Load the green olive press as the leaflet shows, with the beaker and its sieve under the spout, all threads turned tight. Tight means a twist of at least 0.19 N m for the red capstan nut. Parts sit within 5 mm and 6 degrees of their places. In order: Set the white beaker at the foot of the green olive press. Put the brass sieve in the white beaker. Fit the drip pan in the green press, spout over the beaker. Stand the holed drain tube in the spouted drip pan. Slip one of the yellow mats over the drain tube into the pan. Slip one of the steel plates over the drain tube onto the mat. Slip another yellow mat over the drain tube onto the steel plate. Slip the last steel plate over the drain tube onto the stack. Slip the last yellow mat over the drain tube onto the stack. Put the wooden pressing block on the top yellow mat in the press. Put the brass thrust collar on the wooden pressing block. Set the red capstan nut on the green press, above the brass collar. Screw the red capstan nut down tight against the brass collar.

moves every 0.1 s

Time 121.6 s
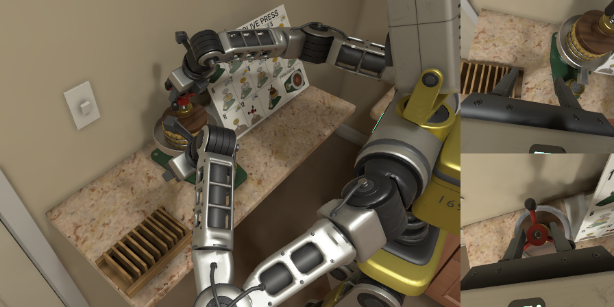C546 R465648457462585536569500572048e549617468 L469659402457579544571500571070e497640310

R506473493500497500460
R509477488500490500460
R511488484500484500460
R512495483500481500488
R511499483500481499500
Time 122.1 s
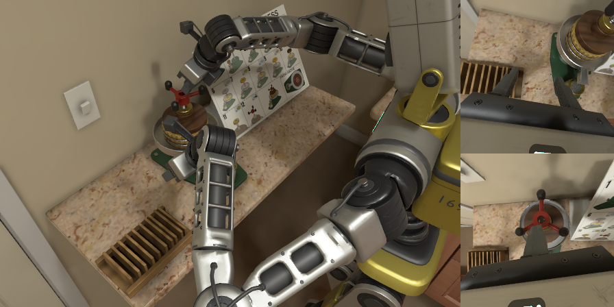C546 R470640450454585526549500587000e552613474 L469659402457579544571500571070e497640310

R510503484500482499500
R508507484500484500500
R502514489500490500500
R497519494
R497514497
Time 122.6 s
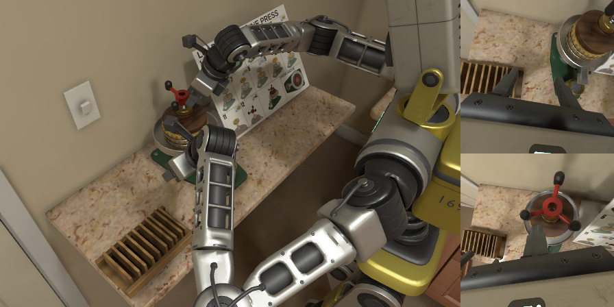C546 R472646444450585517532500595000e554617478 L469659402457579544571500571070e497640310

hold
hold
R500500500
R497500499
R484500497
R470500496500499500500
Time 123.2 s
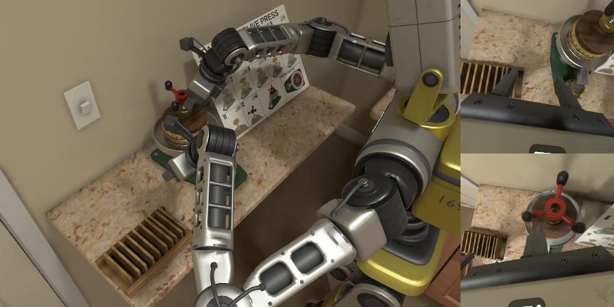C546 R469646443450585517532500595000e552618476 L469659402456579544571500571070e497640310

R461500505
R460500517
R469500532
R481500541
R499500546
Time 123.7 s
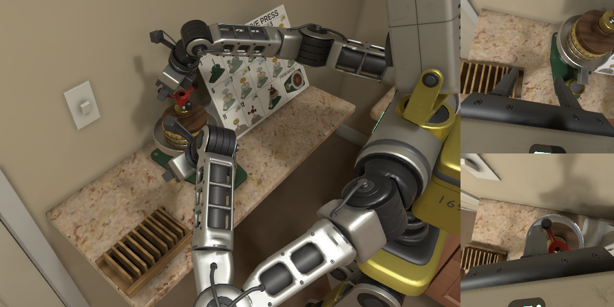C546 R452646455451585516531500595000e548616463 L469659402457579544571500571070e497640310

R515500545
R530501534
R540501521
R545502506
R544503490e523511531
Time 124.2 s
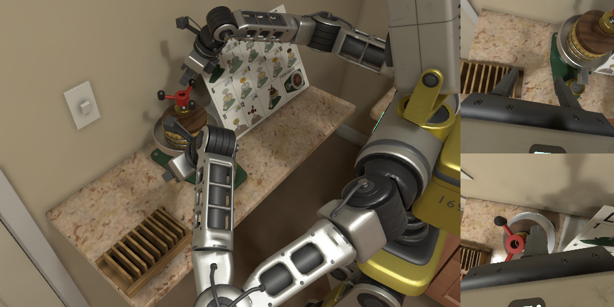C546 R465646469450585516531500595000e559619487 L469659402457579544571500571070e497640310

R535502470e509507512
R523502458
R504501454
R486501455
R470501464500500500500
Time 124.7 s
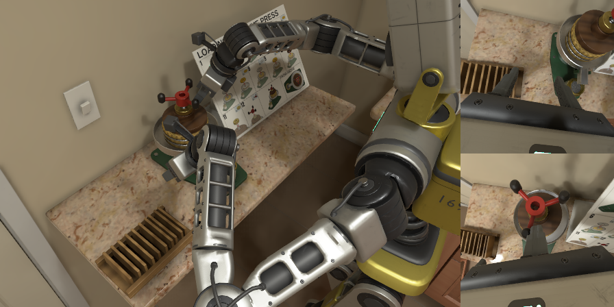C546 R475647449450585517531500595000e557620483 L469659402457579544571500571070e497640310

R460500476
R457500492
R457500503
R463500516
R476501539
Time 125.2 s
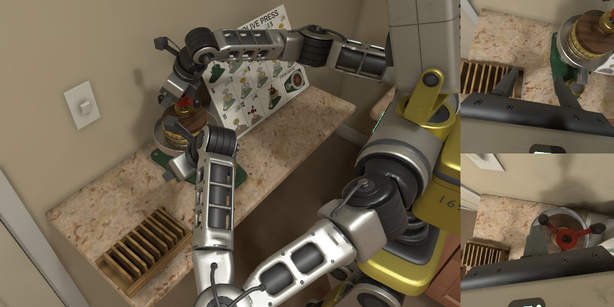C546 R454647448451585517531499595000e548617463 L469659402456579544571500571070e497640310

R495501549
R512500548
R527500537
R539501524
R544501509
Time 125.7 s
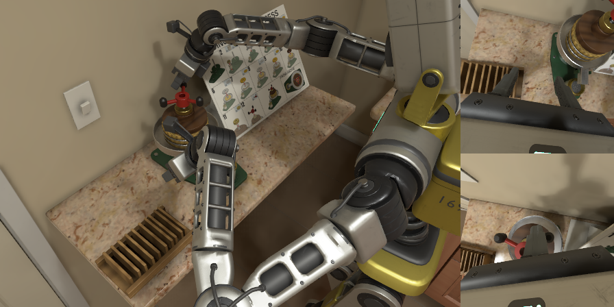C546 R462648467449585515530501595000e556619482 L469659402457579544571500571070e497640310

R545501497
R538502483
R526503464
R507502454
R488500453
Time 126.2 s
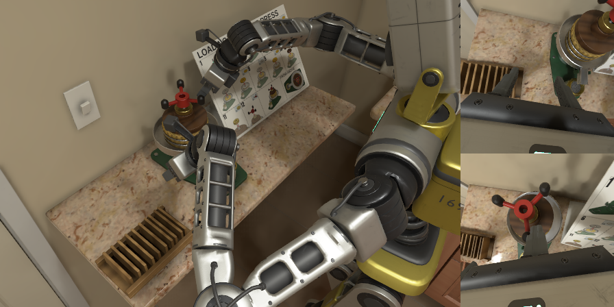C546 R478648454449585517531500595000e560621488 L469659402457579544571500571070e497640310

R472500463
R461501475
R457500490
R457500502
R462500514
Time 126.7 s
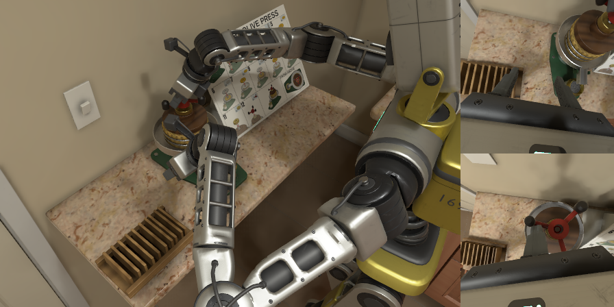C546 R459648446450585517532499595000e549617467 L469659403456579544571500571070e497640311

R473501533 L498501497
R492500548 L500500501
R510500550
R525501540
R538501526
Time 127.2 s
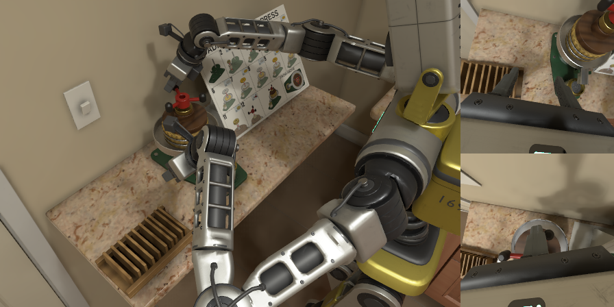C546 R457648466450585516531500595000e552618476 L469659402457579544571500571070e497640310

R544501511e528510546
R545501498e526510535
R540502485
R527502463 L501499501
R508502454
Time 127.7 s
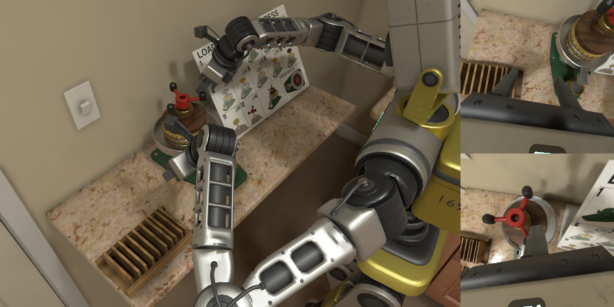C546 R477649462449585517531500595000e562622491 L469659403457579544571500571070e496640310

R490501453
R474501462
R462500473
R456500488
R455500501
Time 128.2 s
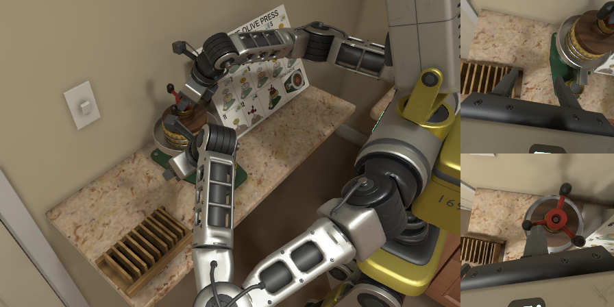C546 R466649446451585519533499594000e551619472 L469659403457579544571500571070e496640311

R461500514
R472500534 L498501497
R491500548 L500500501
R509500550
R524500540
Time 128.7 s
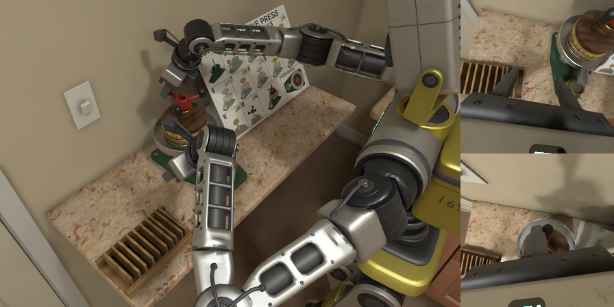C546 R453650460450585516531500595000e550619470 L469659402457579544571500571070e497640310

R537500527
R544501512
R546501499
R540502485
R528503465
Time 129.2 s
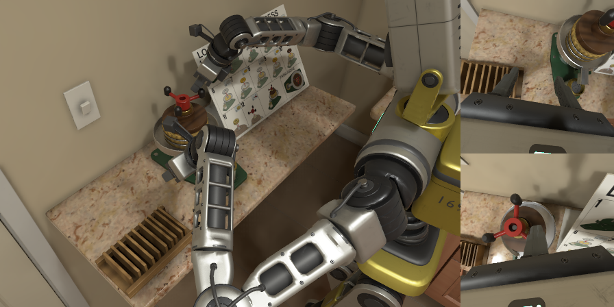C546 R475650464449584516531500595000e562622491 L469659402457579544571500571070e497640310

R513502459
R499500462
R495500475
R497500489
hold
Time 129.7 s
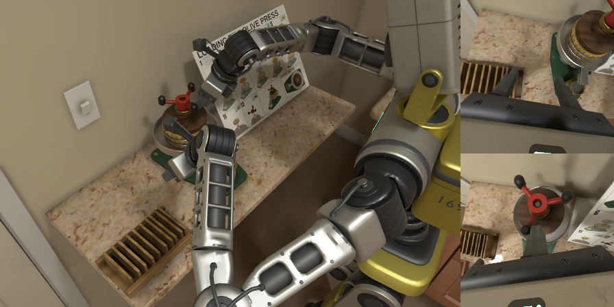C546 R477650450450585517532500595000e558621485 L469659402457579544571500571070e496640310

R500500497
hold
R499500496
R499500495
R498500493499499500500
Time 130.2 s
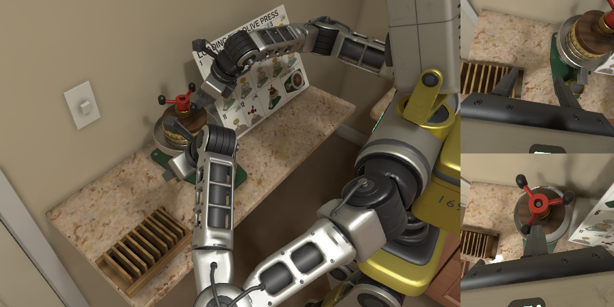C546 R477650449450585517532499595000e557621485 L469659402457579544571500571070e497640310

R498500492
R497499491
R497499491
R497499490499498500500
R497500489
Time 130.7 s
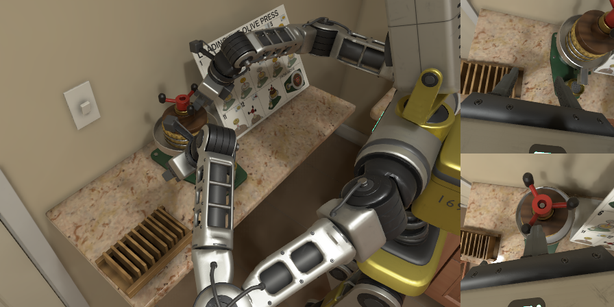C546 R475650448450585518533499594000e556621483 L469659403457579544571500571070e496640310

R496500489
R496500488
R501500499500500500500
hold
hold
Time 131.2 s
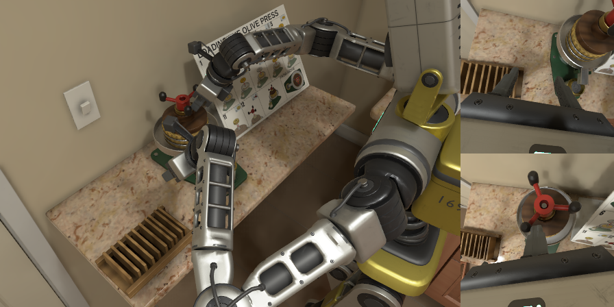C546 R475650447451585519533499594000e556621482 L469659402457579544571500571070e497640310

R500499500
hold
hold
R503489502
R508478504
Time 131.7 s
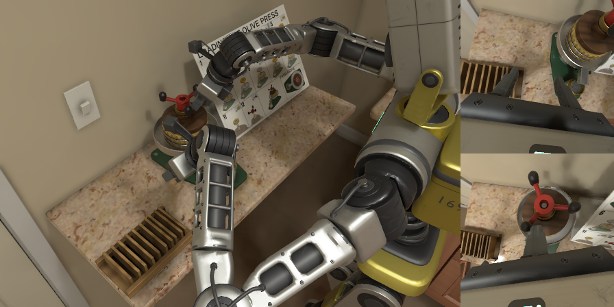C546 R475649447450585518533499594000e556620482 L469659402457579544571500571070e497640310

R517472510
R525474515
R535485521
R541496525500500500540
R544503527500500500540
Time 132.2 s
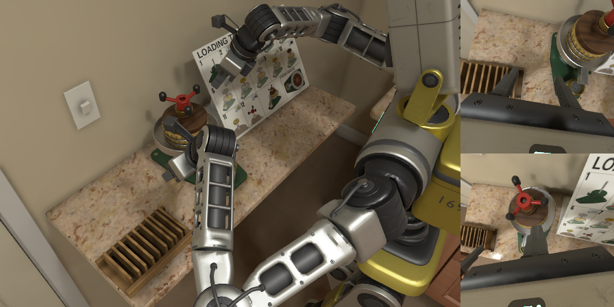C546 R488638455450585518533500595000e566616495 L469659402457579544571500571070e497640310

R545504527500500499540
R545505527500500499531
R543505526
R536504522
R528503517
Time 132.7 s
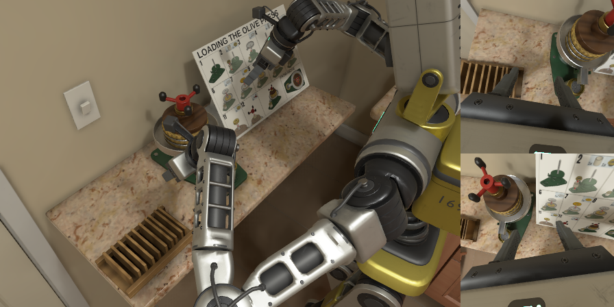C546 R513640470450584518532500595070e586621510 L469659402457579544571500571070e497640310

R515502509
hold
R500501500
hold
hold
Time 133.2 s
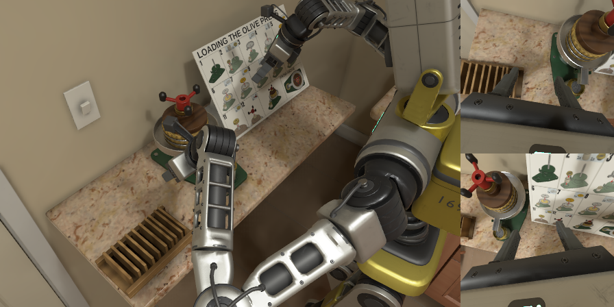C546 R517641473450585518533499595070e590621511 L469659402457579544571500571070e497640310

hold
hold
hold
hold
hold
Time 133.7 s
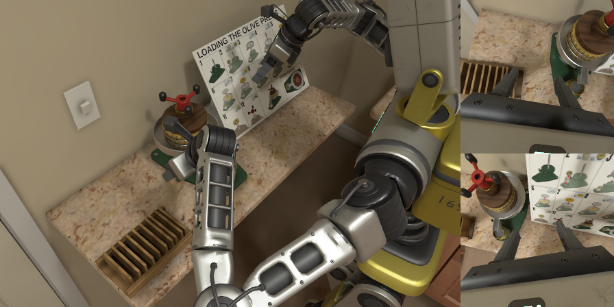C546 R517641473450585518533499595070e590621511 L469659402457579544571500571070e497640310

done
